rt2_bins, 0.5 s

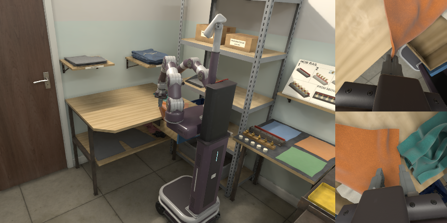R 594 -238 907, 17 0 -98, 85 -50 15, 34. L 435 18 911, 6 0 -100, -82 -57 -5, 3. Base. Camera -1022 1169 1744, 69 -58 -43, -62 -78 6

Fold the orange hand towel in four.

0 128 128 128 128 128 128 162 109 128 128 128 128 128 255 146 128 128
